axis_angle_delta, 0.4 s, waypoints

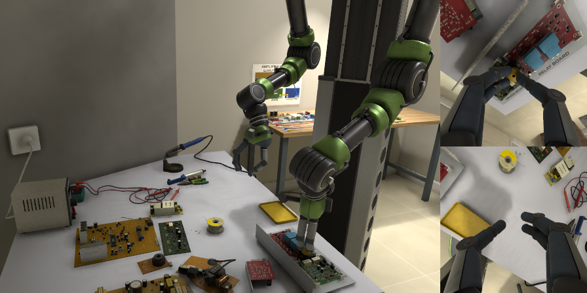R 283 -190 134, 39 -13 -91, 23 -95 23, 25, tips 0 -22 145, 12 21 146, -12 21 147. L 425 100 58, 1 -1 -100, -98 -21 -1, 7, tips 0 13 144, 12 -11 145, -12 -13 146. Base. Camera 1122 372 543, -74 -59 -31, -63 78 2

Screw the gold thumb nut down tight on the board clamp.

right position: 0.0 0.0 0.0; gripper: 2.5; thumb: 0.0 0.0 0.0; index: 0.0 0.0 0.0; middle: 0.0 0.0 0.0
left position: -0.3 0.2 -0.1; rotation: 0.02 0.03 -1.00 29.0; gripper: 0.0; thumb: 0.0 -1.1 -0.5; index: 0.0 0.9 -0.4; middle: 0.0 1.0 -0.4
base: 0.0 0.0 0.0
